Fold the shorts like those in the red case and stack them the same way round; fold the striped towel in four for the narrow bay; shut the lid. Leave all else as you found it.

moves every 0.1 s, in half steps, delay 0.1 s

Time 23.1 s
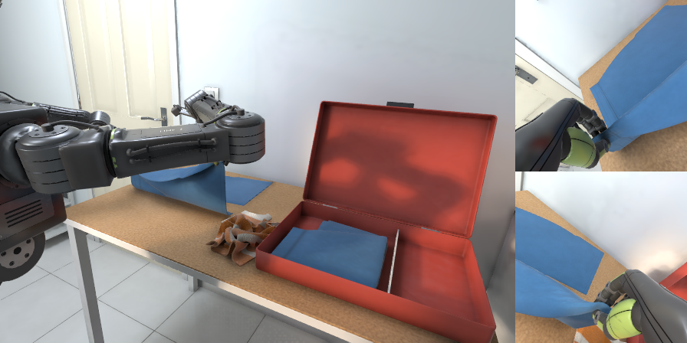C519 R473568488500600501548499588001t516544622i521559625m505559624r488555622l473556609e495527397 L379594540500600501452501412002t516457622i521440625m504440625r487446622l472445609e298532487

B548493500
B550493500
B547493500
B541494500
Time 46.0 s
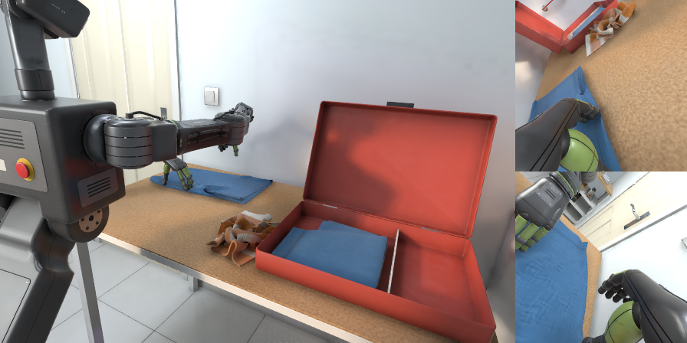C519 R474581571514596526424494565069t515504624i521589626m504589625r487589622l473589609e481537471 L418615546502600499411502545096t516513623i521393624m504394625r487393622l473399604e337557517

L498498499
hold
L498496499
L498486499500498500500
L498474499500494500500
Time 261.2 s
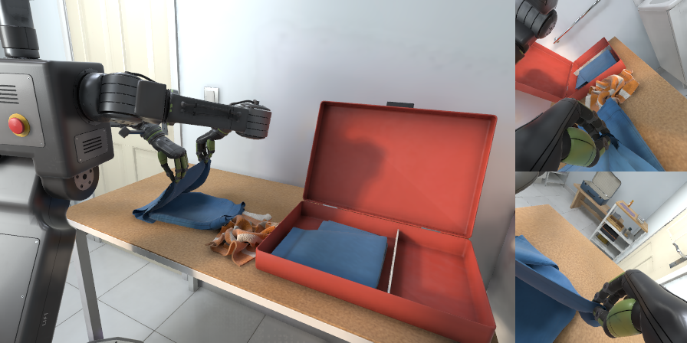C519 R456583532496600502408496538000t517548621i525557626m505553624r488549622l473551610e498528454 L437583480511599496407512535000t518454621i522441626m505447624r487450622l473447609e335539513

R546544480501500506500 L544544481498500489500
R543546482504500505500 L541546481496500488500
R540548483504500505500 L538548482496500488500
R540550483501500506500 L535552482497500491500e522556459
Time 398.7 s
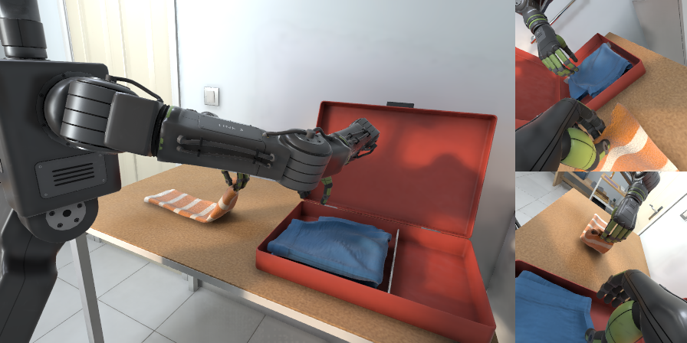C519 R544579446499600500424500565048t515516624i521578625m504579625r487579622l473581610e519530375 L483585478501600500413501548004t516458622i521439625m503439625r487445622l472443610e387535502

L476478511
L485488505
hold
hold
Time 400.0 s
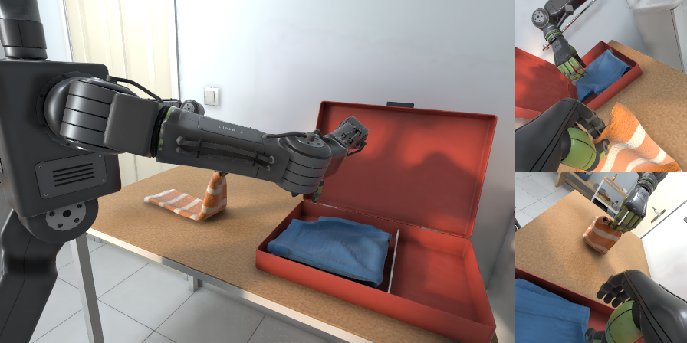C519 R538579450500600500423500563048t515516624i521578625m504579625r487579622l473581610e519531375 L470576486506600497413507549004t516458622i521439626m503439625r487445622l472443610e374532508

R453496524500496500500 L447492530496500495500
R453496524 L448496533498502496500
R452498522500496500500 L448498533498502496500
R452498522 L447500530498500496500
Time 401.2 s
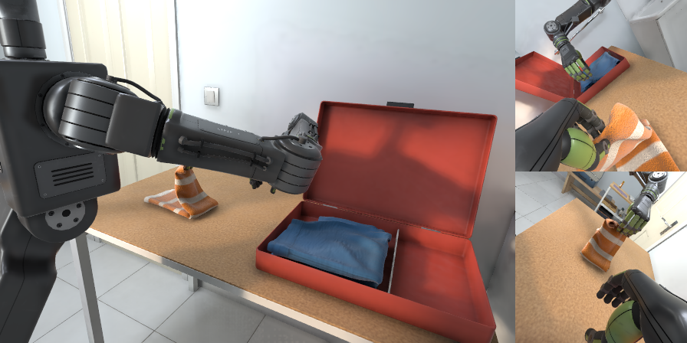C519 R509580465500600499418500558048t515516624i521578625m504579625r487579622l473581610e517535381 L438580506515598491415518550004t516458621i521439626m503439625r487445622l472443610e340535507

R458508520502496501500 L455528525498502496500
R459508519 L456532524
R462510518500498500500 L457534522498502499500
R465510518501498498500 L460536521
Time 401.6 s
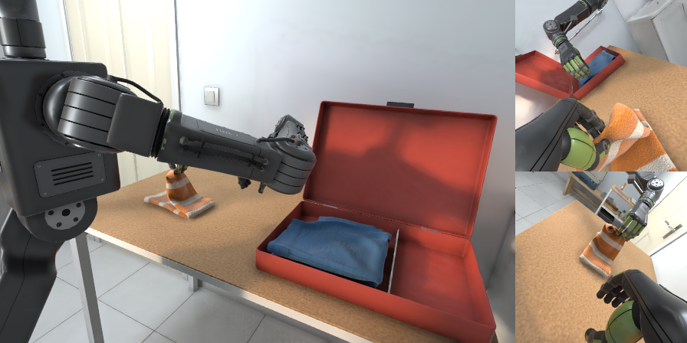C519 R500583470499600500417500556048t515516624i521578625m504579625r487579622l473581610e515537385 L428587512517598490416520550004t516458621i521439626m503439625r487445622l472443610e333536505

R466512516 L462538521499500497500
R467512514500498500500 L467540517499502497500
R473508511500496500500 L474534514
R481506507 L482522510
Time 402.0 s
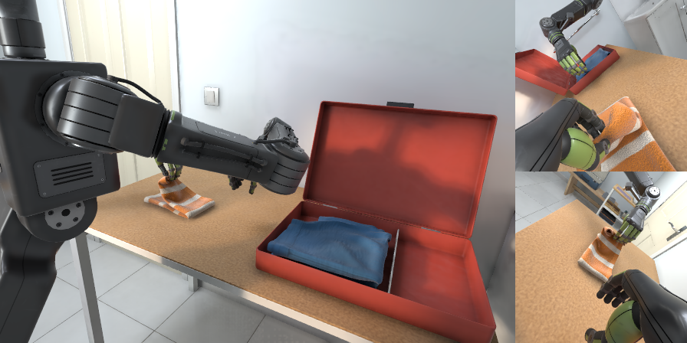C519 R493586474500600500416500554048t515516624i521578625m504579625r487579622l473581610e514539389 L421595516519598488417522551004t516458621i521438626m503439625r487445622l472443610e329539502

L491510503
R497500498
L501498496
hold
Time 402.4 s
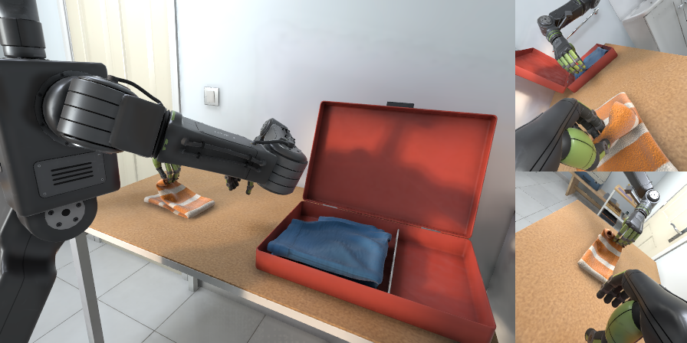C519 R491586475500600500416500554048t515516624i521578625m504579625r487579622l473581610e513540391 L419598518519598489417522551004t516458621i521438626m503439625r487445622l472443610e329540502

hold
hold
R502498497 L502498497498500499500
R503498495
hold
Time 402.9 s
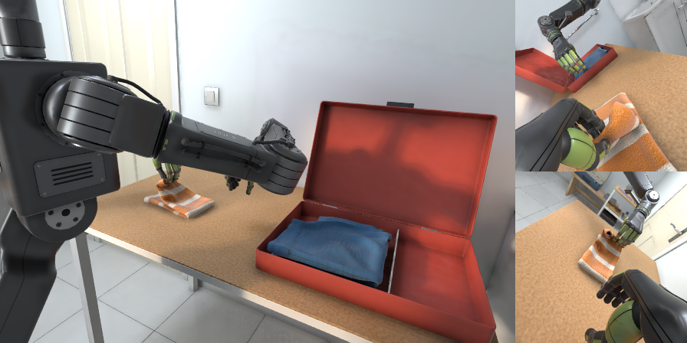C519 R492587475500600500416500554048t515516624i521578625m504579625r487579622l473581610e513540391 L419598517519597488417523551004t516458621i521438626m503439625r487445622l472443610e329540502

hold
hold
L496500499499500497500
L491506503497500493500
L487512508495500490500
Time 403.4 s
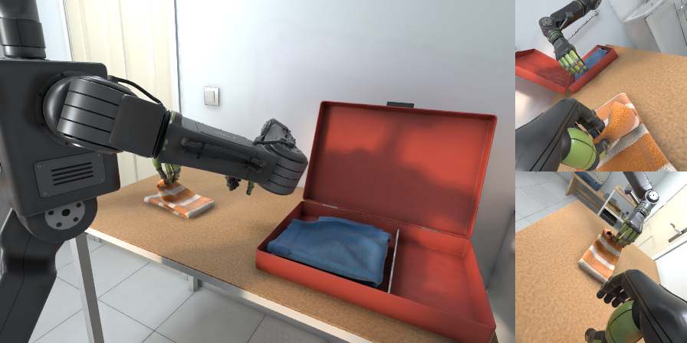C519 R492587475500600500416500554048t515516624i521578625m504579625r487579622l473581610e513540390 L419598517520597487417524551004t516458621i521438626m503439625r487445622l472443610e329541501

L485516509493500488500
L482518510492500487500
R501498498 L483518511492500487500
L486520510492500487500
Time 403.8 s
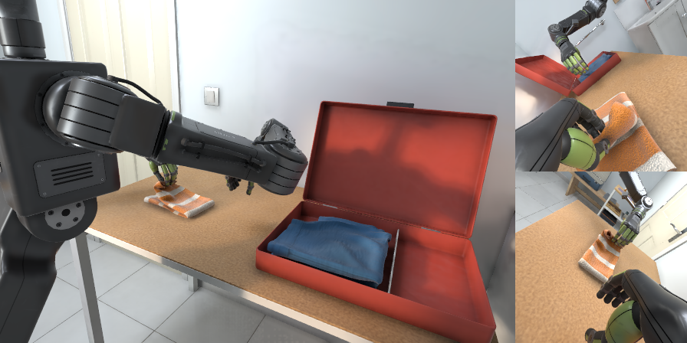C519 R492587475500600500416500554048t515516624i521578625m504579625r487579622l473581610e513540390 L416602520528594483420533550004t516458621i521438626m503439625r487445622l472443610e328544500

L486522510493500486500
L486522507493500486500t502480491e512518496
L487520506492500487500
L490518505495500490500
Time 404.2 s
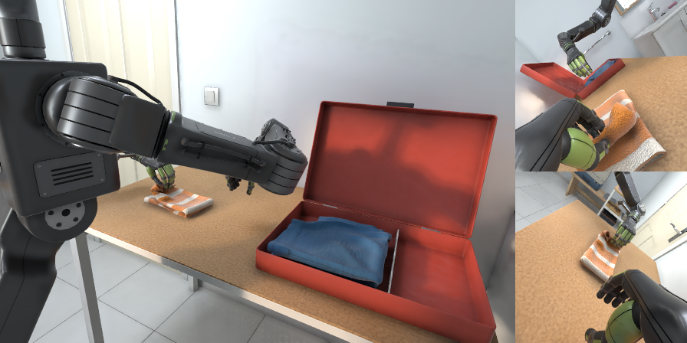C519 R492587475500600500416500554048t515516624i521578625m504579625r487579622l473581610e513540391 L413607522539589476424545547004t516457621i521438626m503439625r487445622l472443610e329548498

L493514503495500492500m501510496
Li499518493
hold
Lt502480491
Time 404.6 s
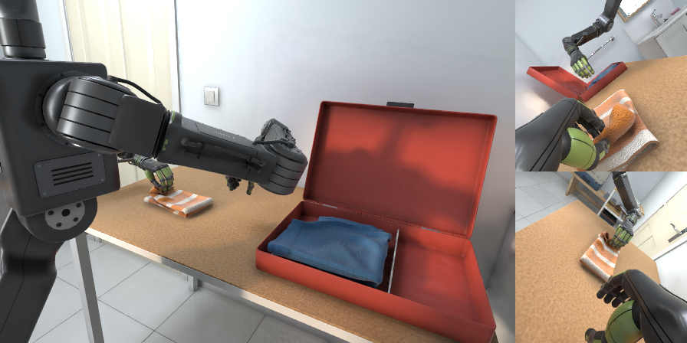C519 R492587475500600500416500554048t515516624i521578625m504579625r487579622l473581610e513540391 L412609523543586473426550545004t516457621i520438626m503439626r487445622l472443610e332551498

hold
L499498497
R499498497 Lt502487495i501514496m501508497r501500500l500499500
L502496497t500501500i501505498m501502498r501495500l500494500
L503496495t499511502i501499499m501499499r500492500l499492500
L503494495t498513502i500496499m500496499r500492499l501493500
L503494495t499514502i500494500m500494500r500493500l501493500
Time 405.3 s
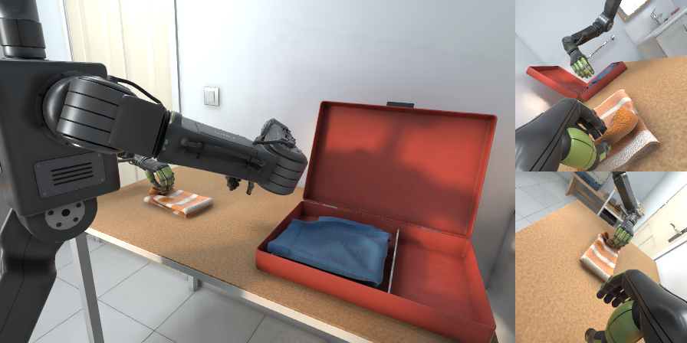C519 R492587475500600500416500554048t515516624i521578625m504579625r487579622l473581610e513540391 L413609523542587474426550545008t516462623i521439625m504439625r488440622l472438610e332551498

L504494493t500510501i500494501m500494501r500494500l501493500
L506494494i500495500m500495500r500494500l500494500
L505494496t500504500i500495500m500495500r500494500l500494500
L505494496t500503500i500496500m500496500r500495500l500495500
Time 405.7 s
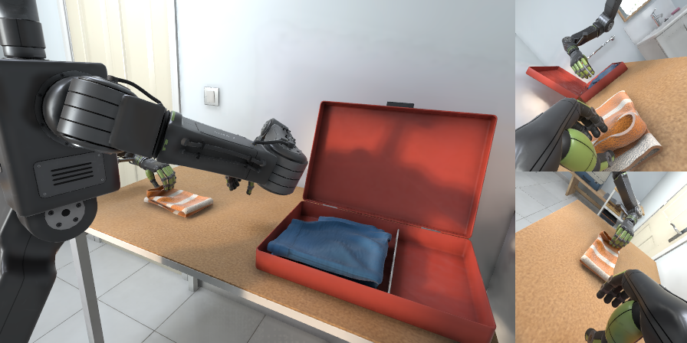C519 R492587475500600500416500554048t515516624i521578625m504579625r487579622l473581610e513540391 L414609522542587474426550545029t515476625i521432625m504432625r487432622l473430610e332551498

L504494493t500504500i500495500m500495500r500495500l500495500
L504494493t500504500i500496500m500496500r500496500l500496500
L503496495
L502496497
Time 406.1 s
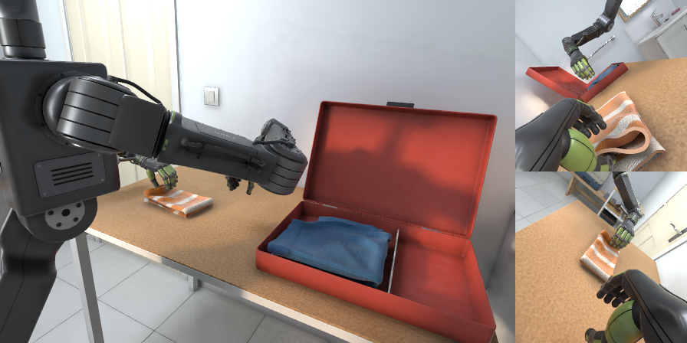C519 R492587475500600500416500554048t515516624i521578625m504579625r487579622l473581610e513540391 L415608522542587474426550546039t515480625i521426625m504426625r487425622l472424610e332551498

hold
hold
hold
L493498500
L487496506502500501500
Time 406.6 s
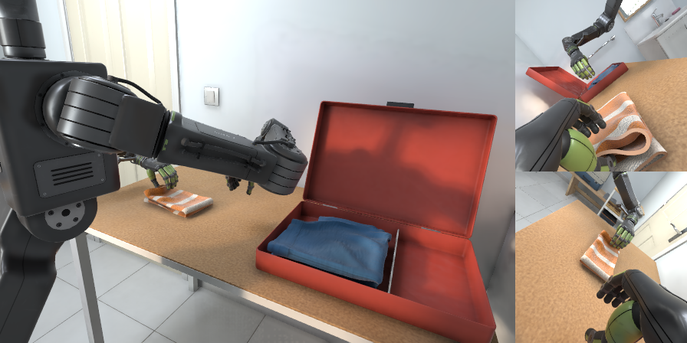C519 R492587475500600500416500554048t515516624i521578625m504579625r487579622l473581610e513540391 L415608522542587474426550545041t515482624i521425625m504425625r487424622l472423610e332551498

L478496512503500502500
L471496515502500504500
L469494515503500507500
L470492516506500506500
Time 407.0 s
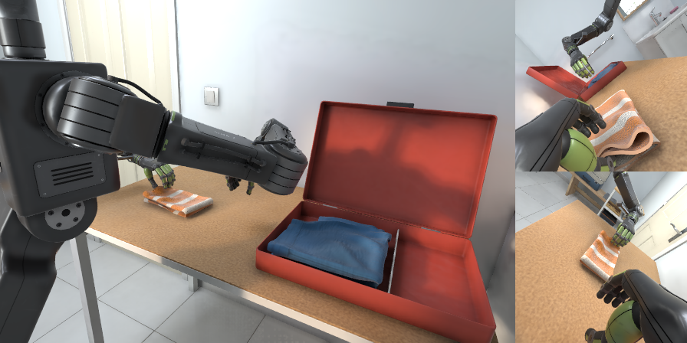C519 R492587475500600500416500554048t515516624i521578625m504579625r487579622l473581610e513540390 L410608524541588475426548546041t515482624i521425625m504425625r487424622l472423610e330550498

L471492515506500506500
L471488515505500508500
L475482512507498512500
L482474510507498514500
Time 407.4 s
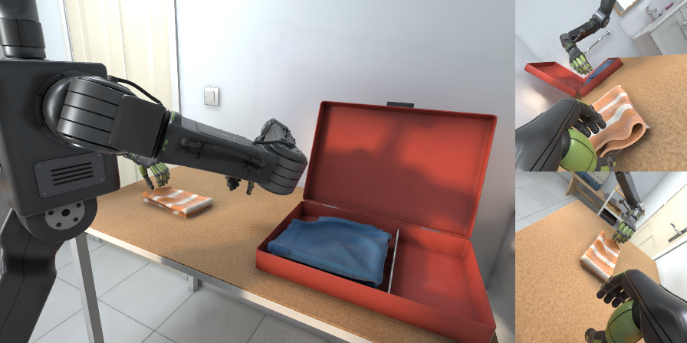C519 R492587475500600500416500554048t515516624i521578625m504579625r487579622l473581610e513540390 L404607528537590478423543548041t515482624i521425625m504425625r487424622l472423610e328547498

L488468504507498514500e483466508
L492464502508498513500
L496462499508498513500
L499460497508498513500
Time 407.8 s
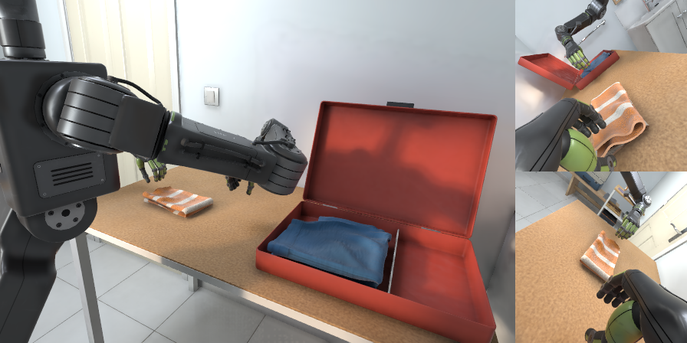C519 R492587475500600500416500554048t515516624i521578625m504579625r487579622l473581610e513540390 L400601530527595484418532548041t515482624i521425625m504425625r487424622l472423610e323540499

L502460497507498512500
L503460495507498512500
L506460494507496512500
L506462494506496509500
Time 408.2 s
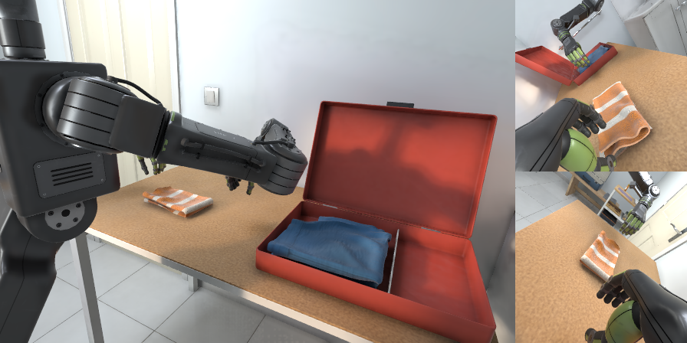C519 R492586475500600500416500554048t515516624i521578625m504579625r487579622l473581610e513540390 L400593530519598489415521549041t515482624i521425625m504425625r487424622l472423610e320535500

L506468494505498508500
L504478493503498507500
L502486497
hold
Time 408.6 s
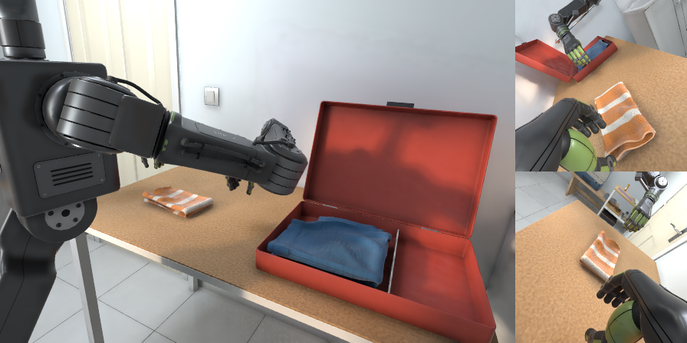C519 R492586475500600500416500554048t515516624i521578625m504579625r487579622l473581610e513540391 L401587530512599493413514547041t515482624i521425625m504425625r487424622l472423610e319532500

hold
hold
R484498506501500503500t500499500i500501500r500501500e498494511
R465500518502500504500t500497500i500503500m500502500r500503500l500502500e491500521
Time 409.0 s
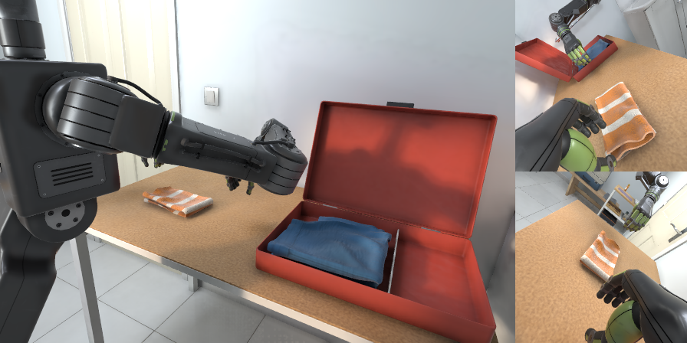C519 R491587475500600500416500554048t515516624i521578625m504579625r487579622l473581610e513540391 L401586530512599493413514547041t515482624i521425625m504425625r487424622l472423610e319532500

R444502530502500504500e484508532
R429504539504498505500t500496500i500504500m500504500r500504500l500504500
R421508544506498506500i500502500
R425510542506500506500t500496500i500504500m500504500r500504500l500504500
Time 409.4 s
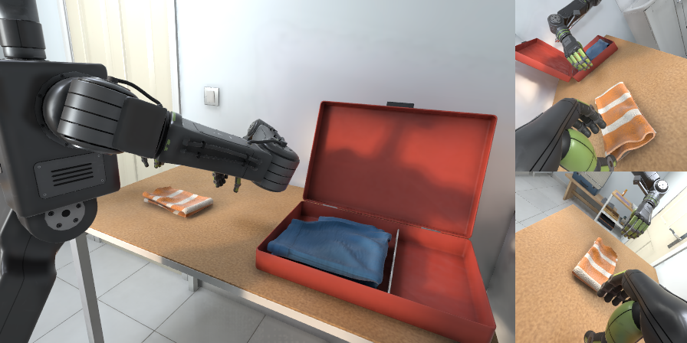C519 R478588483496600502415496553055t515512624i521582625m504582625r487583622l473585610e510541397 L401587530512599493413514547041t515482624i521425625m504425625r487424622l472423610e319532500

R425516542505500508500
R428520541505498508500t500496500i500504500m500504500r500504500l500503499
R429530539505498508500
R435538534506500506500t500497500i500503500m500503500r500503500l500503499e459520538
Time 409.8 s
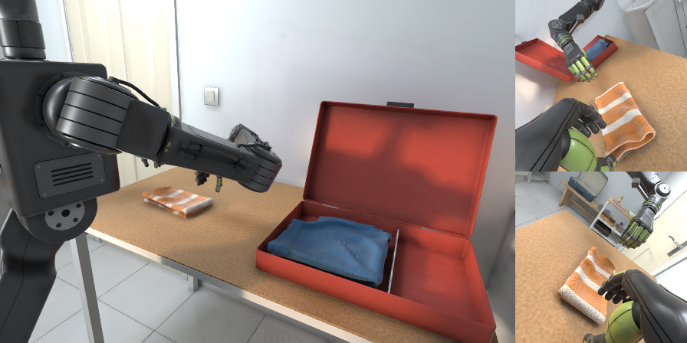C519 R462592493491599505415490552063t515508624i521586625m504586625r487587622l473588609e502546406 L401586530512599493413514547041t515482624i521425625m504425625r487424622l472423610e319532500

R450538525l500500501
R469530515503500502500
R486516507l499500500
Rl499502499
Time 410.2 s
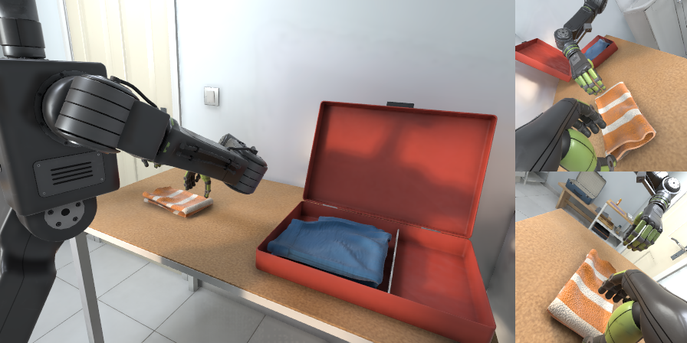C519 R452600498489599506415487552067t515506624i521588625m504588625r487589622l473588610e495550412 L401586530512599493413514547041t515482624i521425625m504425625r487424622l472423610e319532500

R499498497502500501500
hold
R499500497i500499500r500499500
R496508502
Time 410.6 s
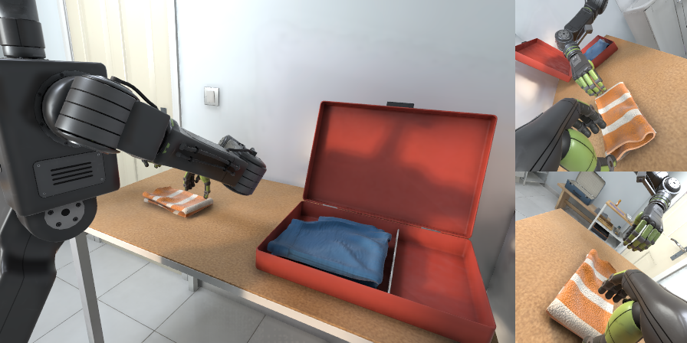C519 R452600499488599507415486552067t515506624i521588625m504588625r487589622l473587610e494550412 L401586530512599493413514547041t515482624i521425625m504425625r487424622l472423610e319532500

R491520506
R492532505
R497538501
R499538497
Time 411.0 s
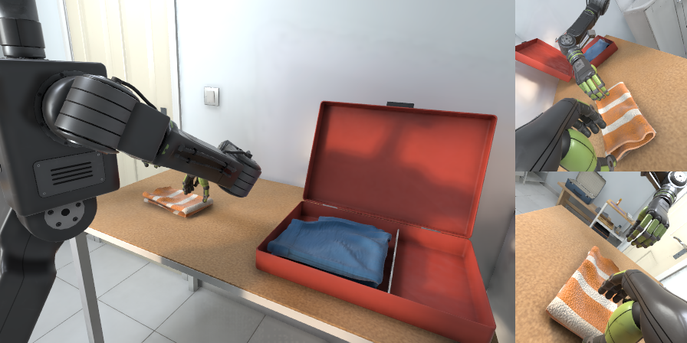C519 R451606500488599507415486552067t515506624i521588625m504588625r487588622l473587610e491552414 L401586530512599493413514547041t515482624i521425625m504425625r487424622l472423610e319532500

R501534496
R501526496
R499518497
R501512498
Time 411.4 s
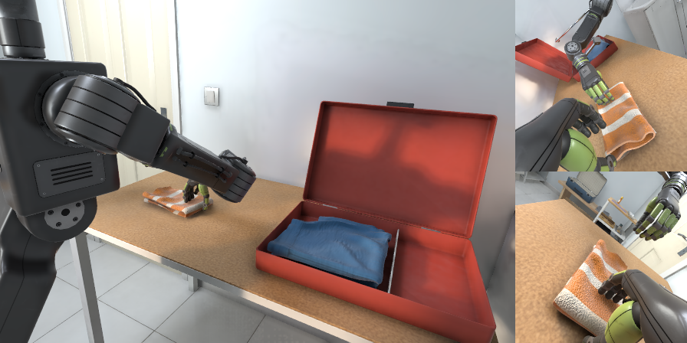C519 R451613500488599507415486552067t515506624i521588625m504588625r487588622l473587610e488556414 L401586530512599493413514547041t515482624i521425625m504425625r487424622l472423610e319532500

R499508497
R499504497
hold
Ri499501500
hold
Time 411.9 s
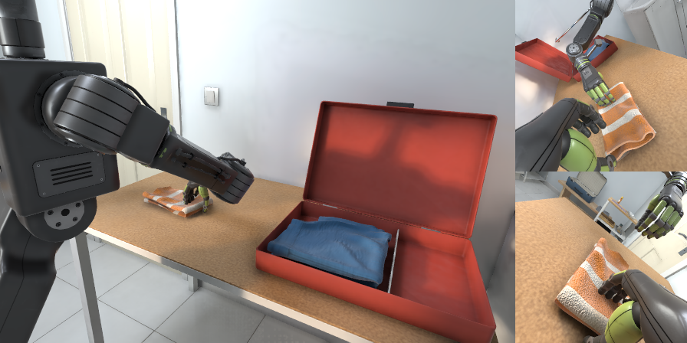C519 R451615500488599507415486551067t515506624i521587625m504588625r487588622l473587610e487556414 L401586530512599493413514547041t515482624i521425625m504425625r487424622l472423610e319532500

Rt500501500i500499500r500495500l499498499
R498500499502502501500t501509500i500495500m500498500r500494500l499497499
R494502501501502503500t500505500m500495500r500496500l500499499
R494502501501500503500t500505500i500495500m500495500r500497500l500499500
R494502501502500504500t500504500i500495500m500495500r500495500l500495500
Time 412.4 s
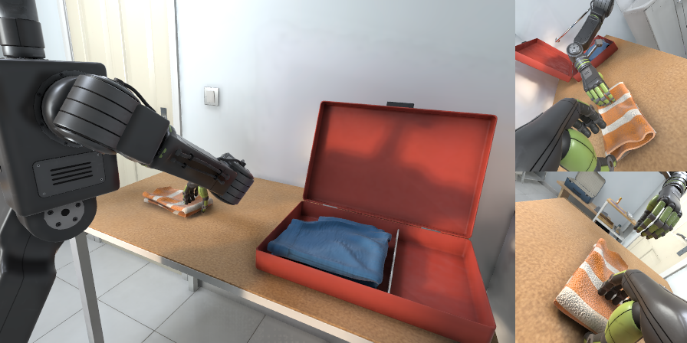C519 R450615500487599508416484552059t515511624i521584625m504585625r487583622l472585609e487557414 L401586530512599493413514547041t515482624i521425625m504425625r487424622l472423610e319532500

R494502501502500504500i500495500m500495500r500495500
R494502501502500504500i500495500m500495500r500495500l500495500
R493504503504500505500t500505500i500495500m500496500r500496500l500497500
R493504500504500505500t500511500i500495500m500496500r500495500l500494500
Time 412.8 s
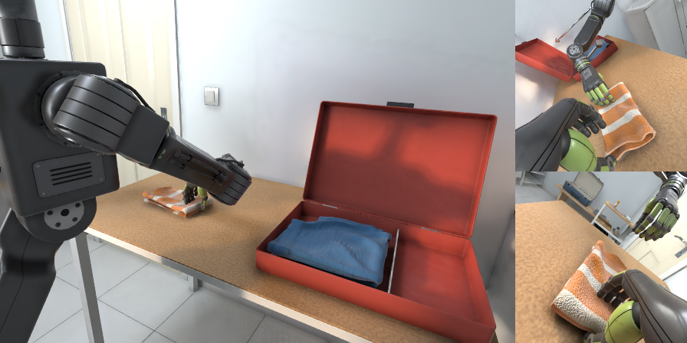C519 R449615501484598509416482551054t515510624i521579625m504580625r487578622l473579609e486557414 L401586530512599493413514547041t515482624i521425625m504425625r487424622l472423610e319532500

R493504500505500508500t499513500i500495500m500496500r500495500
R493506500505500508500i500495500m500496500
Rt500505500m500496501
Rt500506500
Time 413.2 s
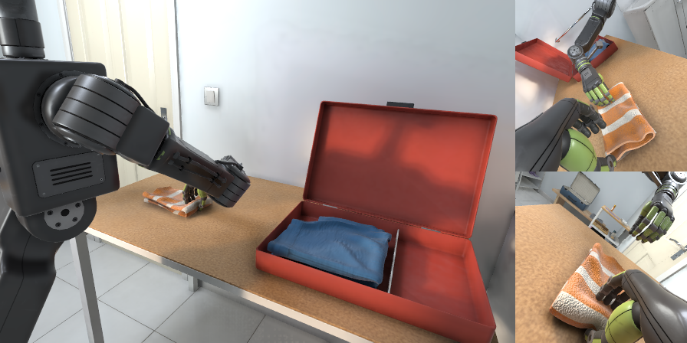C519 R448615502480597512417477551044t515515625i521574625m504575625r487572622l473574609e485559414 L401586530512599493413514547041t515482624i521425625m504425625r487424622l472423610e319532500

hold
R497506498
Rt500510499i500496500m500497499r500495500l500495500
R494506498502500504500t501522496i499490498m500494498
R494504498503500507500t502532491i499485496m500491497r500495500l500495500
R497500498503500507500t503528491i499484496m500490498r500495500l500496500
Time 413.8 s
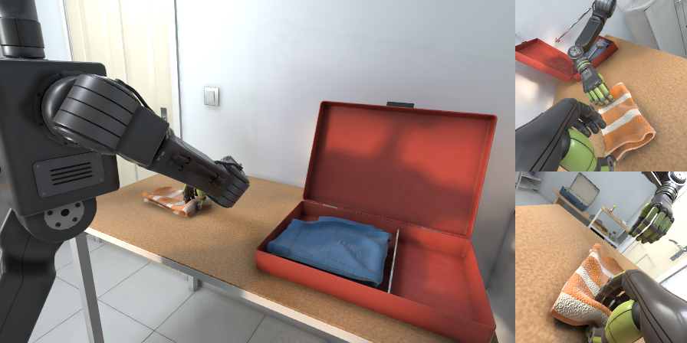C519 R447615502480597513417476551031t515524624i521569625m504571625r487568622l473570609e484559414 L401586530512599493413514547041t515482624i521425625m504425625r487424622l472423610e319532500

R497500498504500505500i500487496m500491498r500495500l500495500
R497500498i500487497r500496500
R497500498502500504500t502516494i500486496m500492498r500496500l500496500
R497500498i499486496m500492498r500496500l500497500
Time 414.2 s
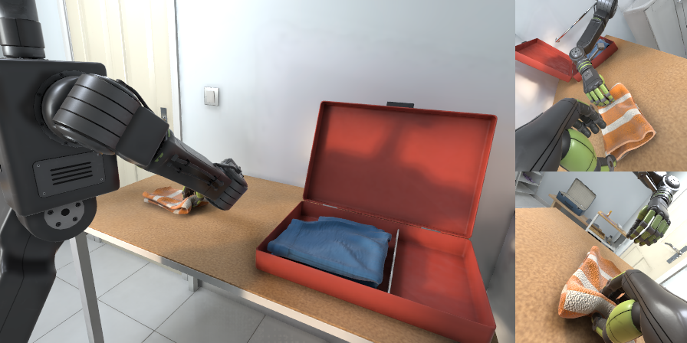C519 R446615503476596515418472550011t516538621i521564624m504565624r487563622l473565609e483560414 L401586530512599493413514547041t515482624i521425625m504425625r487424622l472423610e319532500

R497500498t502517493i499485496m501491498r500496500l500496500
R497498498t502518493
Ri500485495m501491497r500496499l500498500
Rt502520492i500484495m500491497l500498500
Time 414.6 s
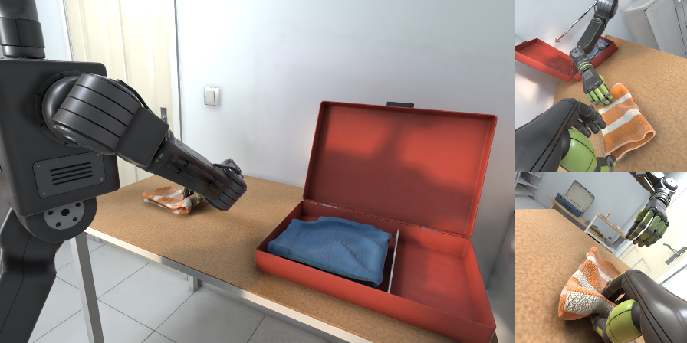C519 R446615503475595515419470550010t516537621i521562625m504562625r487560622l473560609e483561414 L401586530512599493413514547041t515482624i521425625m504425625r487424622l472423610e319532500

Rm500491497r500496499l500498500
Rt502521492m500491497
Rt502522491i499483494m500490497r500496500l500498500
hold
Rm500490496r501496499l500498500
Rt502523491i498482494m501490496
hold
Rt502524490i499482493m501489496r500496499l500499500
R498496496i500481493
